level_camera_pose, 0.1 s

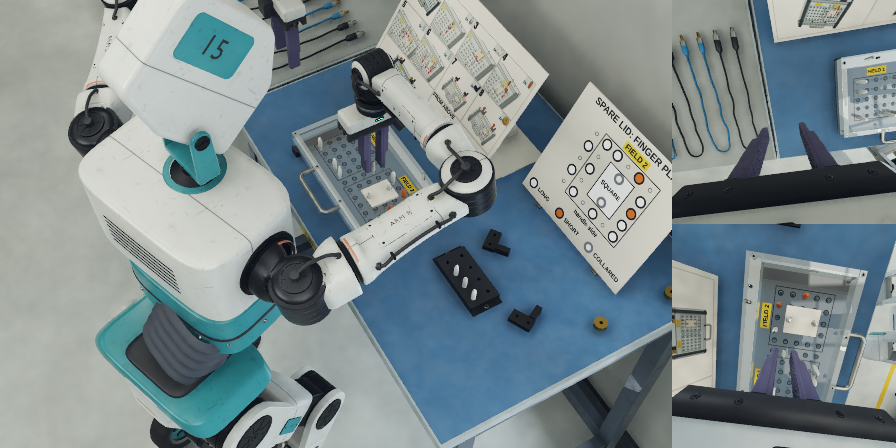R 24 1344 1100, 0 100 0, -89 0 -46, 22. L -151 1273 1347, 0 100 0, 46 0 -89, 56. Base. Camera 1402, -3 82 58, 100 4 0
R506836525500600500411500454022 L462818587500600500546500411056 B500500500

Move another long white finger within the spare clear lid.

R506836525500600500411500453023
